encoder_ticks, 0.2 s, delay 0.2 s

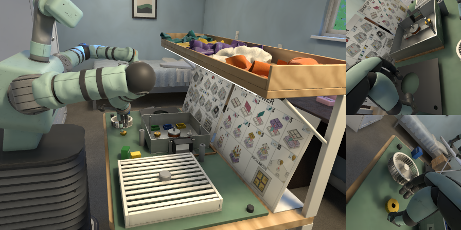R joints 111 44 -102 127 64 -39 62, 370 43 50, 0 0 -100, 25 97 0, 39, tips 13 14 104, 17 66 106, 3 65 106. L joints 57 93 -38 114 122 -63 2, 498 285 145, 1 0 -100, -64 77 0, 19, tips 14 -17 90, 14 -61 92, 5 -36 62. Torso joints 158. Base. Camera 296 -978 521, 27 89 -37, 96 -27 4
3311,2545,890,3492,2776,1599,2759,39,13,14,104,17,66,106,3,65,106,2697,3104,1619,3348,3436,1330,2076,19,14,-17,90,14,-61,92,5,-36,62,158,0,0,2048

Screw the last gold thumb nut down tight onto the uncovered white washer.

3263,2529,888,3477,2728,1587,2770,40,13,14,105,18,65,106,3,65,106,2697,3104,1620,3348,3436,1330,2076,19,14,-17,90,13,-61,92,5,-37,62,158,0,0,2048
